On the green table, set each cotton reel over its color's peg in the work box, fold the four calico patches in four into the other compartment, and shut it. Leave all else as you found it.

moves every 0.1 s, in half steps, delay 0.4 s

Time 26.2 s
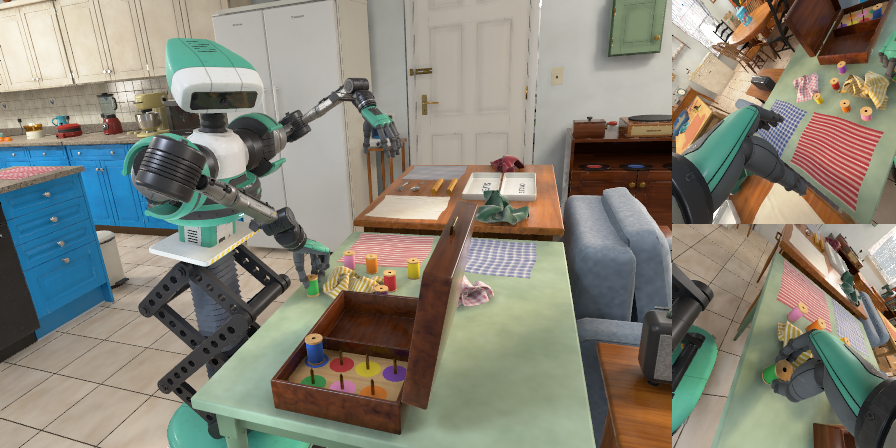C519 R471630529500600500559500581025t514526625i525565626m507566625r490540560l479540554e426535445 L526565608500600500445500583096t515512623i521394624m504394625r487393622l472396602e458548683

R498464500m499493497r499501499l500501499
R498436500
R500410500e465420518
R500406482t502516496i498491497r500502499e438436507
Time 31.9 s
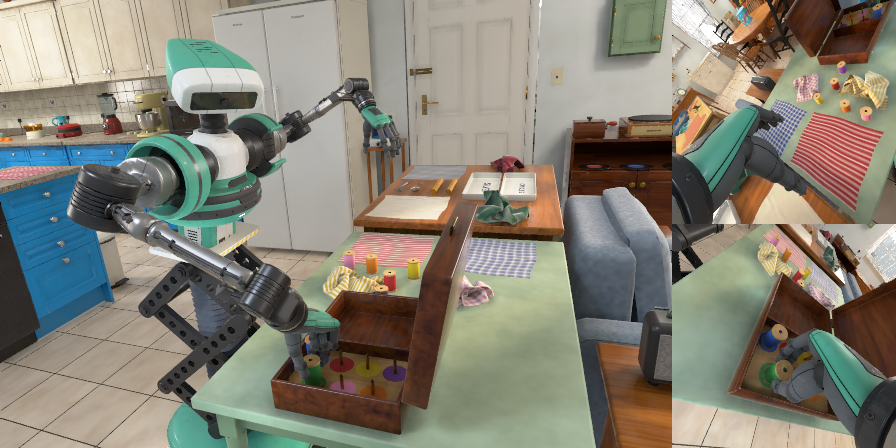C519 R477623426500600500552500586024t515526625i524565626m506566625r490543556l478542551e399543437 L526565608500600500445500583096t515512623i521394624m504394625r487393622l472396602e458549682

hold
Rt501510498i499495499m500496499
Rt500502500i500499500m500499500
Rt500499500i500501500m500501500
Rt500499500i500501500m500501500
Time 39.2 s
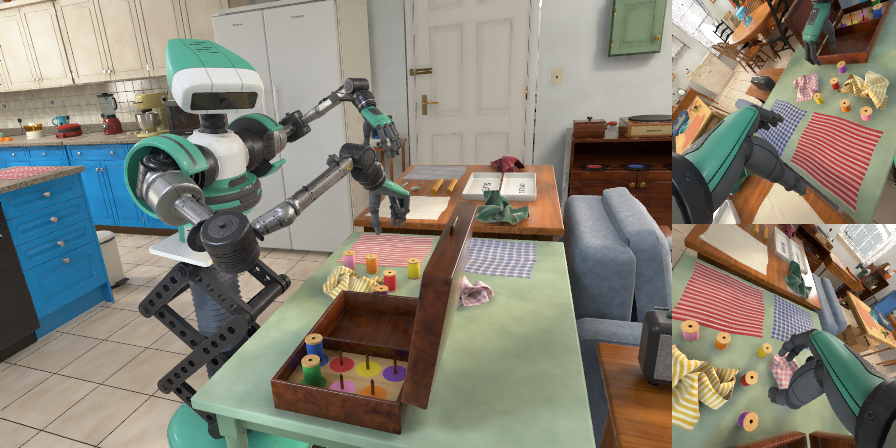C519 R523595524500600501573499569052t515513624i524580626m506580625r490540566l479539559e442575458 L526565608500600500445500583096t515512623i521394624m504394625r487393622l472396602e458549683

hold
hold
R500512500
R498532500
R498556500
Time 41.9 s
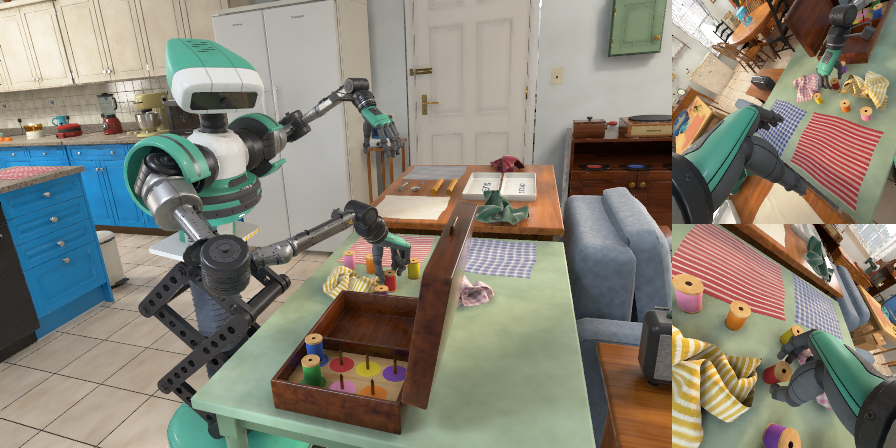C519 R522630526500600500573500569039t515519624i524572626m506573625r490540566l479539559e437587461 L526565608500600500445500583096t515512623i521394624m504394625r487393622l472396602e458548683

Rt500504500i499493499m500495500
Rt500499500i500499499m500495500
Rt500504499i500497499m500499499
Rt501511498i499495499m500498498r500500498l500500498
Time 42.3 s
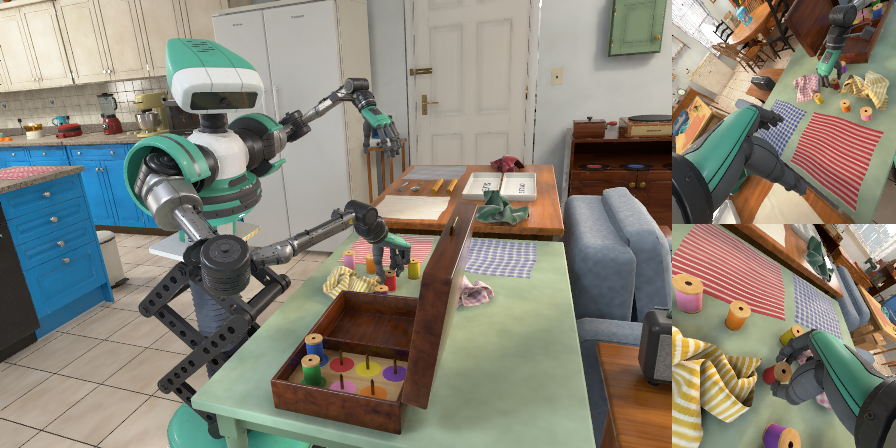C519 R522630526500600500573500569028t515523624i524565626m507567625r490540566l479539559e437587461 L526565608500600500445500583096t515512623i521394624m504394625r487393622l472396602e458548683

Rt501515497i499494499m499496498r500500497
R500496500t501511498m500496499r500500497l501500497
R500476500m500495498r500500497e505486493
R500450500t501510498i499493498r500500497l501501498
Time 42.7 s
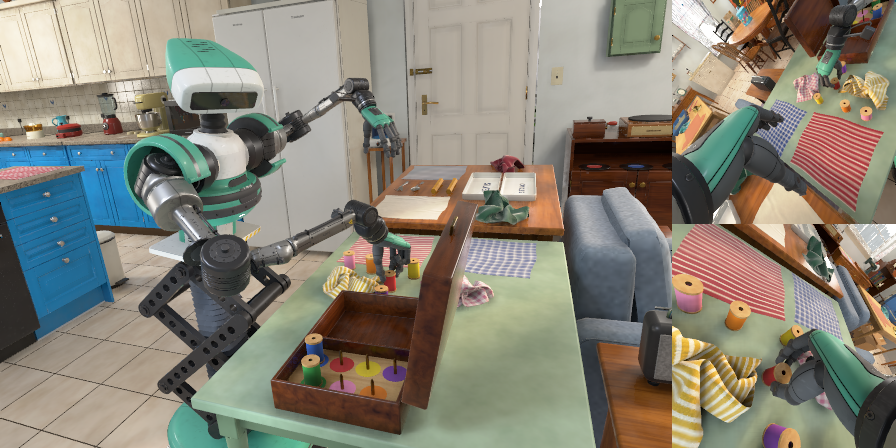C519 R522630526500600500573500569026t515523624i524563625m507565625r490540566l479539559e437587461 L526565608500600500445500583096t515512623i521394624m504394625r487393622l472396602e458548683

R500422498t501511498r500500497l500500498
R496406493r500500497l500500498
R487410468500498500500t501512497l500500498
R478428443500496500500r500501497l500501498
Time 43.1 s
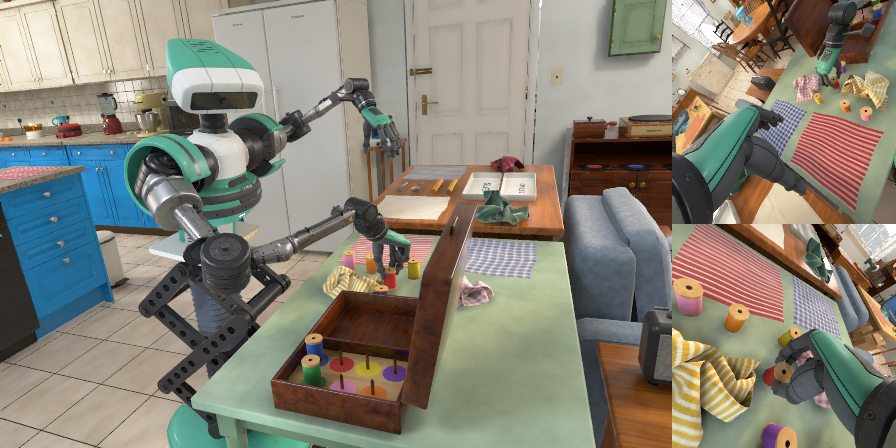C519 R522626526500600500572500569024t515524624i524562626m507565625r490540562l479539556e438586461 L526565608500600500445500583096t515512623i521394624m504394625r487393622l472396602e458548683

R468460419500494500500t501513497i499493498m499494498l500501498
R464484405500494502500t501514497i498492498
R462498400500494502500r500501499l500501499
R463498402500494502500l500501499e436484460
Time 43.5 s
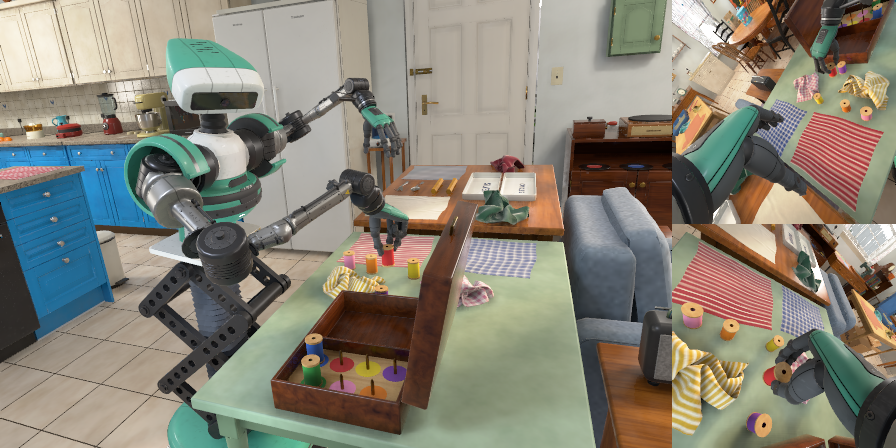C519 R521609522500600500572500569024t515524624i524562626m507565625r490540559l479540553e439580458 L526565608500600500445500583096t515512623i521394624m504394625r487393622l472396602e458548683

R463498402498494500500i499492497r499501499e437480464
R463498402498494500500
R462500400500494502500
R462498400500494502500t502515497r500502499
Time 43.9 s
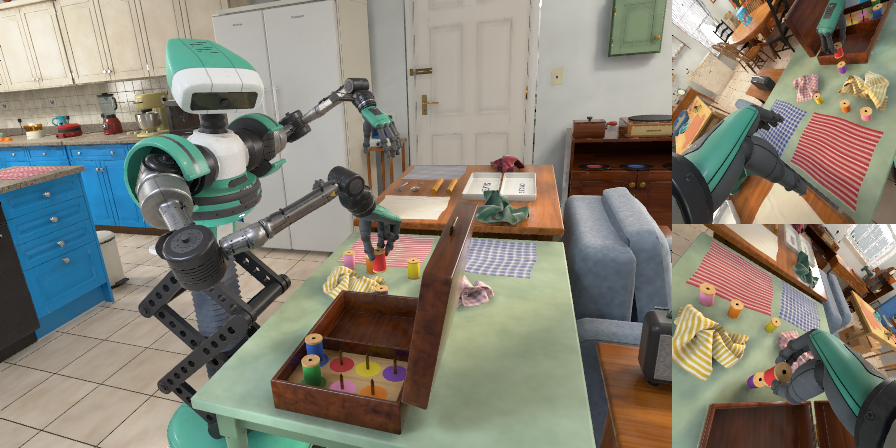C519 R514605502500600500569499572024t515525624i524562626m506565625r490541557l478541552e428577449 L526565608500600500445500583096t515512623i521394624m504394625r487393622l472396602e458549683

R463498402500494502500
R463498402500494500500
R463500402500494500500
R463498402500494500500
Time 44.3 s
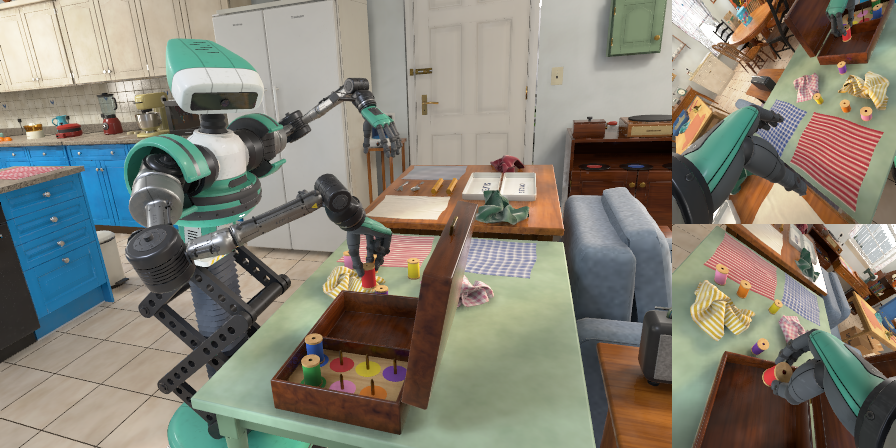C519 R506605481500600500566500575024t515524624i524562625m506564625r490542556l478542551e415574442 L526565608500600500445500583096t515512623i521394624m504394625r487393622l472396602e458549683

R463498402500494502500
R466500405500494502500e480482494
R471516420
R477532441498496500500
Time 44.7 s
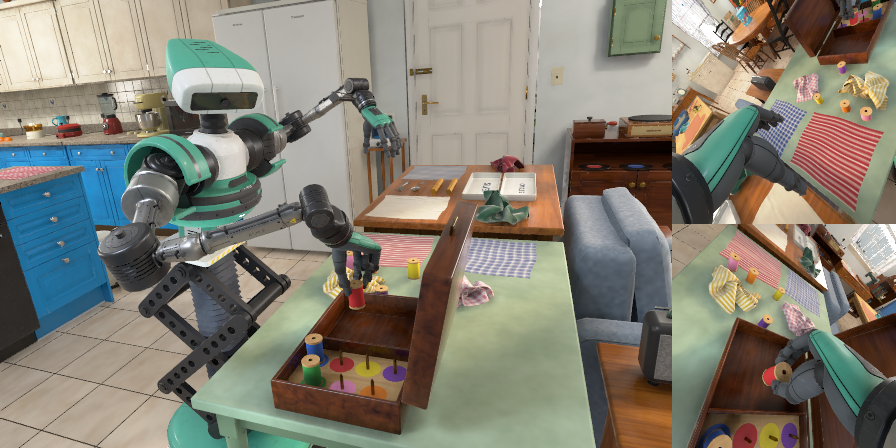C519 R498605460501600500563499578023t515525624i524562625m506564625r490543556l478542551e405571439 L526565608500600500445500583096t515512623i521394624m504394625r487393622l472396602e458549683

R488542470
R496538489
R500524500
R500508502
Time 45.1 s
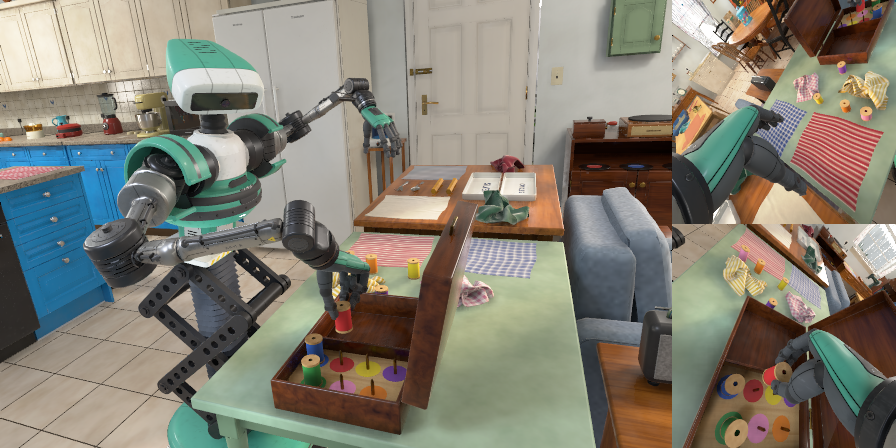C519 R492607442500600501560499580023t515525624i524562625m506564625r490543556l478542551e400568438 L526565608500600500445500583096t515512623i521394624m504394625r487393622l472396602e458549682

hold
hold
R498500500
R495504497
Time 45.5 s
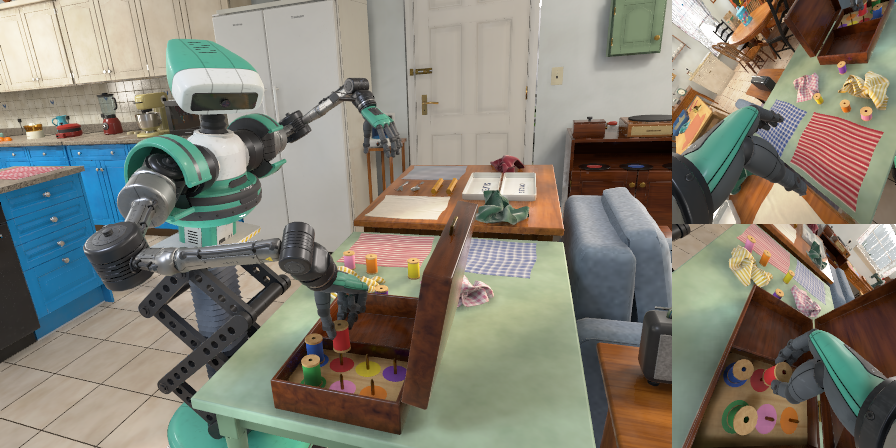C519 R491613439500600500559500581023t515525624i524562625m506564625r490543556l478542551e400570439 L526565608500600500445500583096t515512623i521394624m504394625r487393622l472396602e458549682

R493506497
R496506499
R498506500
R498508500
R500510500
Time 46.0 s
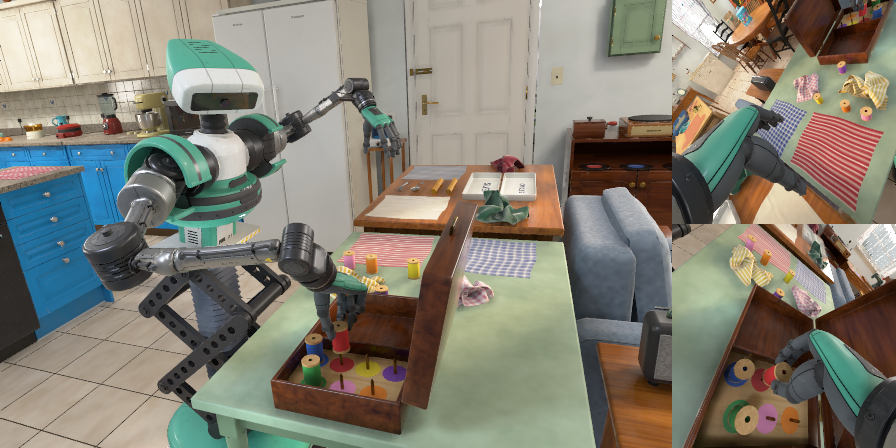C519 R490614439500600500559500581023t515525624i524562625m506564625r490543556l478542551e399570438 L526565608500600500445500583096t515512623i521394624m504394625r487393622l472396602e458549682

R500510498
R500510500
R500510500
R500510500
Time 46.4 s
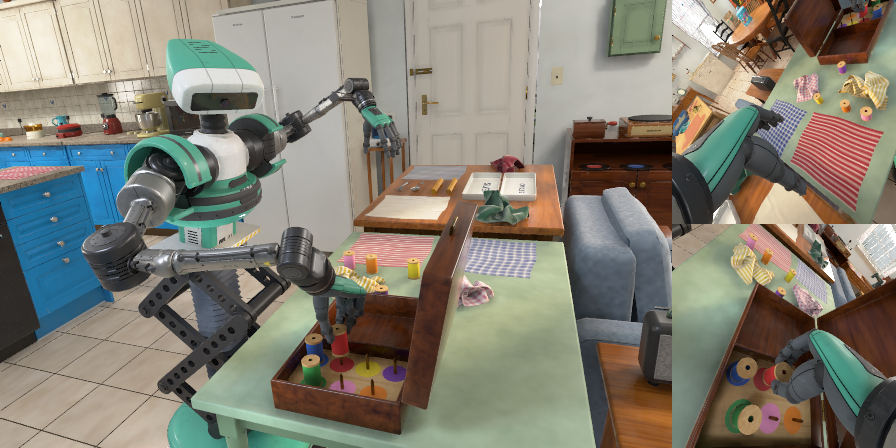C519 R490615439500600500559500581023t515525624i524562625m506564625r490543556l478542551e398570439 L526565608500600500445500583096t515512623i521394624m504394625r487393622l472396602e458549682

R500510500
R500510500
R500510500
R498510500
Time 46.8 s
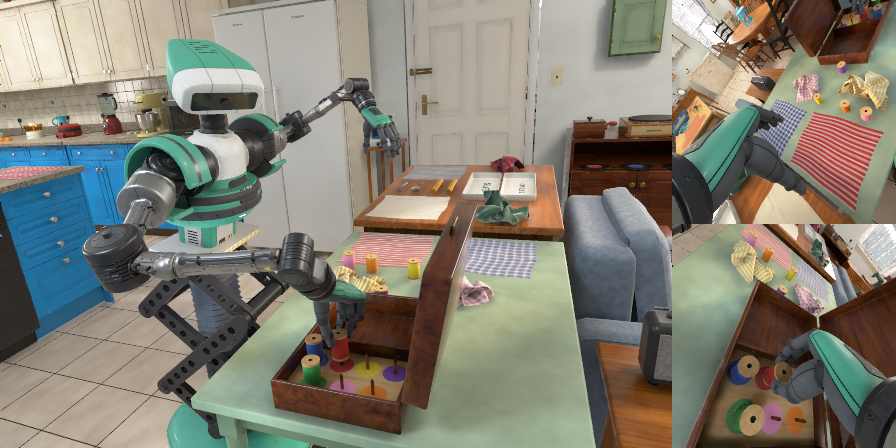C519 R490618439500600500559500581023t515525624i524562625m506565625r490543556l478542551e399570439 L526565608500600500445500583096t515512623i521394624m504394625r487393622l472396602e458549682

R498510500
R500508500
R500508500
R500510500
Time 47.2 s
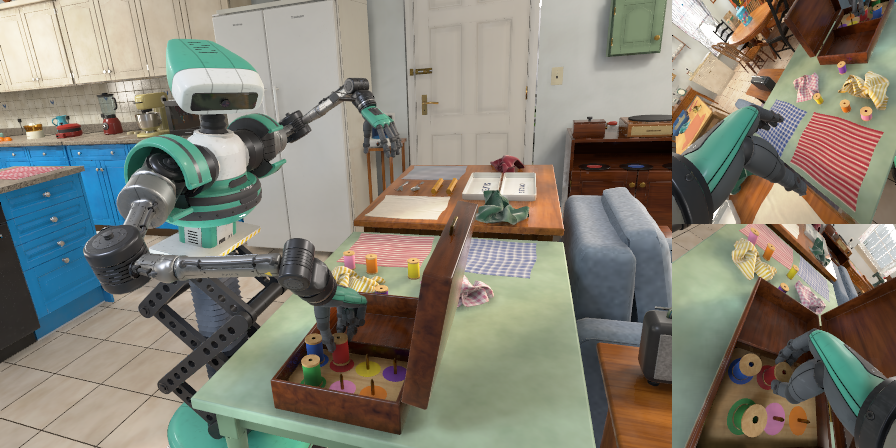C519 R490620439500600500559500581023t515525624i524562625m506565625r490543556l478542551e399571439 L526565608500600500445500583096t515512623i521394624m504394625r487393622l472396602e458549682

R500510500
R500510500
R500498500
Rt501515496m501494498
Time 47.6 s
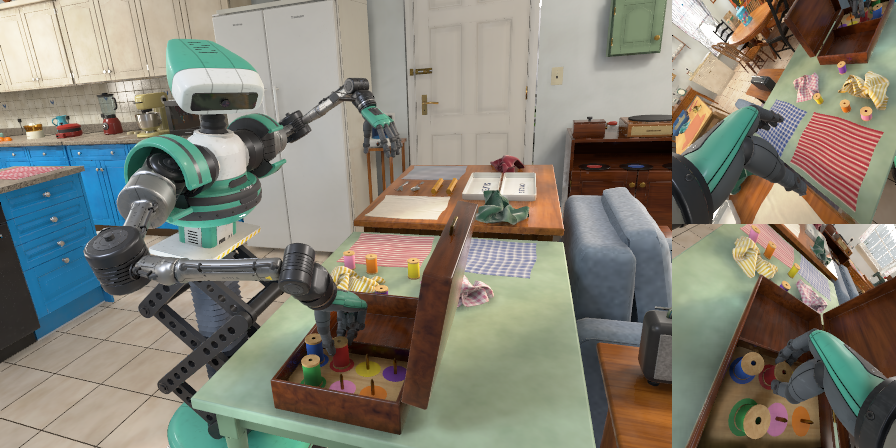C519 R490622439500600500559500581023t515525624i524562625m506565625r490543556l478542551e399572439 L526565608500600500445500583096t515512623i521394624m504394625r487393622l472396602e458549682

hold
R498500500
hold
hold
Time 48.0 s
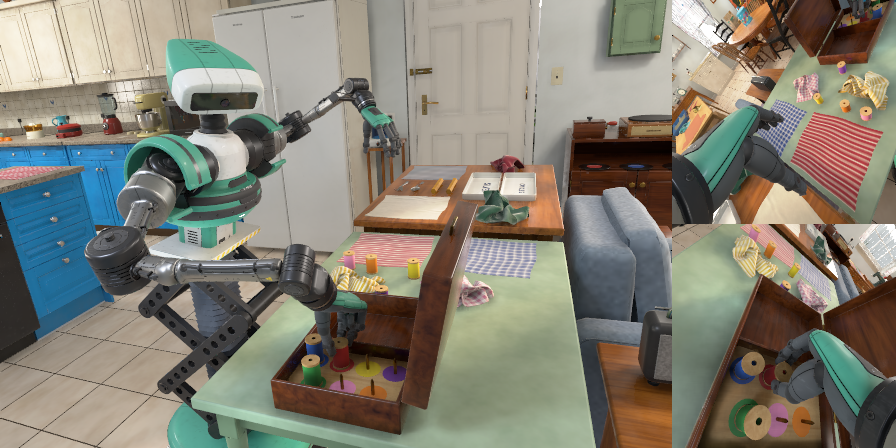C519 R490622439500600500559500581023t515525624i524562625m506564625r490543556l478542551e399572439 L526565608500600500445500583096t515512623i521394624m504394625r487393622l472396602e458549682

Rt501508498i499496499m500497499
Rt500501500i500499500m500499500
Rt500499500i500501500m500501500
Rt500499500i500502500m500502500
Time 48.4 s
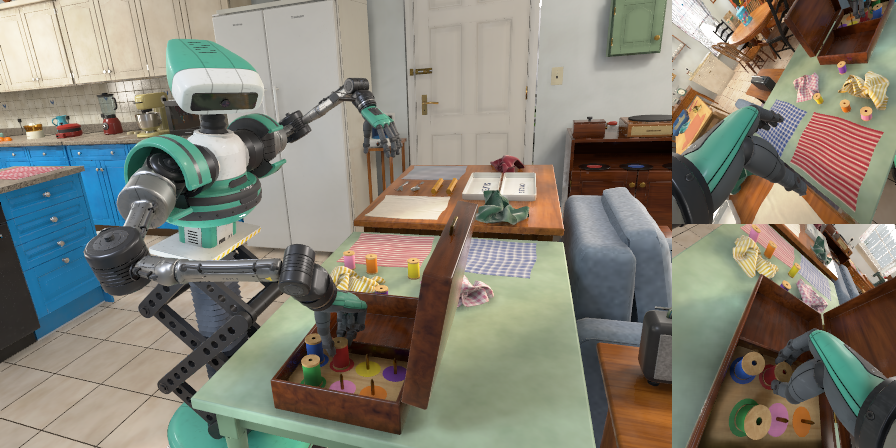C519 R490622439500600500559500581023t515525624i524562625m507565625r490543556l478542551e399572439 L526565608500600500445500583096t515512623i521394624m504394625r487393622l472396602e458549682

Rt500498500i500502500m500502500
Rt500498500i500503500m500503500
Rt500493500i500511500m500508500r500499502l500499501
Ri500511500m500508500r500498506l501498505
Rt500497500r500499504l500499504
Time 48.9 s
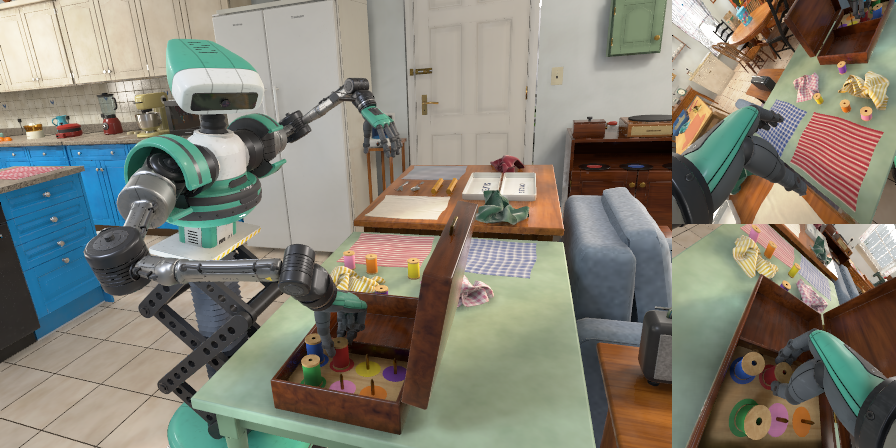C519 R490622439500600500559500581027t515523624i524563626m507566625r490543556l478542551e399572439 L526565608500600500445500583096t515512623i521394624m504394625r487393622l472396602e458549682

Ri499503500r500497504l500499503
Rm499501500r500498504l500500502
hold
Rl501500502
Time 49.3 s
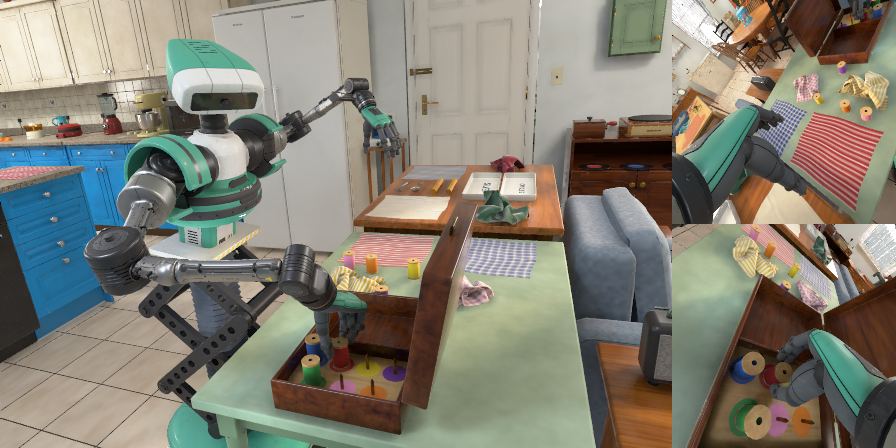C519 R490622439500600500559500581041t515517624i524573626m507574625r490542558l478540553e399572439 L526565608500600500445500583096t515512623i521394624m504394625r487393622l472396602e458549682

Rr500500502
Rl500500502
Rr500501501
Rr500501501l500500501
